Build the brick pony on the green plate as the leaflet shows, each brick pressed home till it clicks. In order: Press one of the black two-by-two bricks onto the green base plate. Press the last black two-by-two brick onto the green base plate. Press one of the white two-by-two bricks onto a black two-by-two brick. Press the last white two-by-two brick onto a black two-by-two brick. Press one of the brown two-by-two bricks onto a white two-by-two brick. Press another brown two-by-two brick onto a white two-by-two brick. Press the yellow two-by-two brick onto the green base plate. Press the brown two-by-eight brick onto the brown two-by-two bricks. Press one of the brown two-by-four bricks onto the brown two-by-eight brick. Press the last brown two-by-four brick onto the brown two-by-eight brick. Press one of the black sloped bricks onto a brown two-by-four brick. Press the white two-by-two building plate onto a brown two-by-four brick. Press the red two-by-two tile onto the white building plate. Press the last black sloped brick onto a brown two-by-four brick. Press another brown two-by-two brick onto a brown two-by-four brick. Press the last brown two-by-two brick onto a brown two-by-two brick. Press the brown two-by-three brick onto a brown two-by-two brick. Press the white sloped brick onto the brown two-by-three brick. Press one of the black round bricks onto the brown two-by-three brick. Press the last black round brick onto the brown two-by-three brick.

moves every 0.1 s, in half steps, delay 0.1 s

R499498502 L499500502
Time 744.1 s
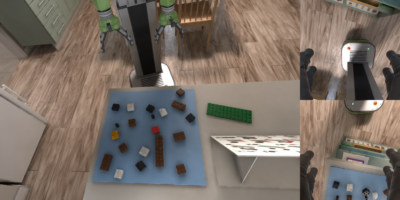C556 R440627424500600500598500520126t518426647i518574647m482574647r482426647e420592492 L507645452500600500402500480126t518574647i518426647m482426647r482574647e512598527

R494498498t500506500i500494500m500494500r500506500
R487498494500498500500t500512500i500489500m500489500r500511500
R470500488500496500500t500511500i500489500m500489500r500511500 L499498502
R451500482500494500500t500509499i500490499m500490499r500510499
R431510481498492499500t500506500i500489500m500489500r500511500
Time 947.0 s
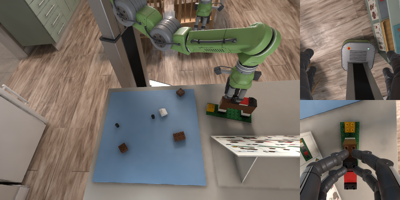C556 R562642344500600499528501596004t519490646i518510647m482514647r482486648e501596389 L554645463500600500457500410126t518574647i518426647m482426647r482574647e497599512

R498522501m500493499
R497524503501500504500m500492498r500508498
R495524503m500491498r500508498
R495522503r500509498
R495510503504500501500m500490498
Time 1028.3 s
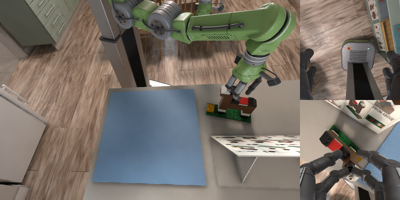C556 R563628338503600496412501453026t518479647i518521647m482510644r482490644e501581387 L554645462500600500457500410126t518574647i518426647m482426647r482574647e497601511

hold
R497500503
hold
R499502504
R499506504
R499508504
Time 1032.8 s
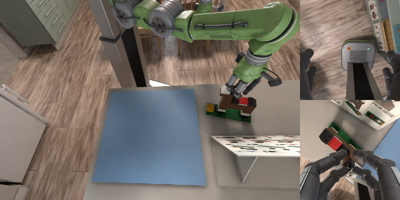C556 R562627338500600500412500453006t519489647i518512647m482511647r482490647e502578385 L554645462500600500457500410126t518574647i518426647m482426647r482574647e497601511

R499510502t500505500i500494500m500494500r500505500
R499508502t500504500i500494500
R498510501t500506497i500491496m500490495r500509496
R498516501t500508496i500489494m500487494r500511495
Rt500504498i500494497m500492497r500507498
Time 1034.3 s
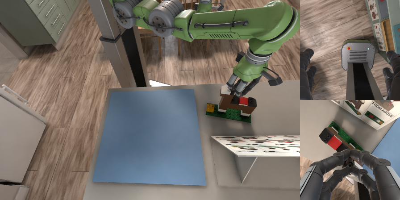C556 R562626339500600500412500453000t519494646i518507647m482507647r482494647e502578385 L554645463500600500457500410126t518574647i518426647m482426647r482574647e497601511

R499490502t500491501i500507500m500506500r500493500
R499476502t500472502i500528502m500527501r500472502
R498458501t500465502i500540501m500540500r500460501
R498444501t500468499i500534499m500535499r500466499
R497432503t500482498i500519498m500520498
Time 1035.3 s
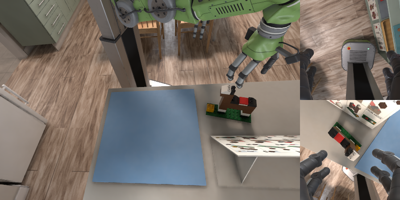C556 R562603339501600500412501453080t519452646i518548646m482549647r482452646e504562384 L554645463500600500457500410126t518574647i518426647m482426647r482574647e497601511

R498488501
Ri500500501
hold
hold
hold
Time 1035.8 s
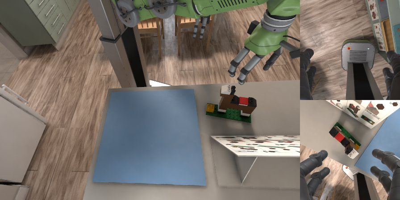C556 R562601338500600500412500453080t519452647i518548647m482548647r482452646e504561384 L554645462500600500457500410126t518574647i518426647m482426647r482574647e497601511

hold
hold
hold
hold
hold
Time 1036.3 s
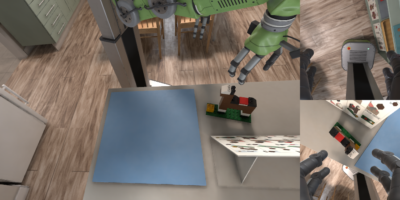C556 R562601338500600500412500453080t519452647i518548647m482548647r482452646e504561384 L554645463500600500457500410126t518574647i518426647m482426647r482574647e497601511

done
